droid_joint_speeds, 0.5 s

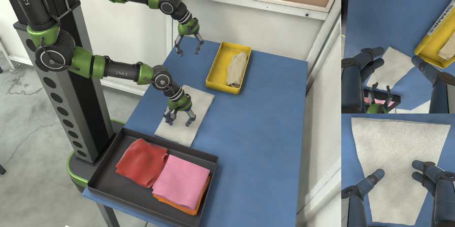R joints -27 -3 77 -21 -37 -148, 450 -58 32, 1 0 -100, -99 -14 -1, 49, tips 0 -33 146, 12 32 147, -12 33 146. L joints 4 -27 116 -11 -46 -152, 374 244 153, 11 -10 -99, 90 42 6, 49, tips 0 33 146, 12 -33 147, -12 -33 147. Torso joints 822. Base. Camera 689 -718 892, -25 60 -75, 92 39 0

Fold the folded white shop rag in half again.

[-0.01, 0.03, -0.05, -0.02, 0.00, 0.03, 0.61, 0.000, 0.000, 0.000, 0.000, 0.000, 0.000, 0.000, 0.000, 0.000, 0.00, 0.00, 0.00, 0.00, 0.00, 0.00, 0.62, 0.000, 0.000, 0.000, 0.000, 0.000, 0.000, 0.000, 0.000, 0.000, 0.000, 0.000, 0.000, 0.000]
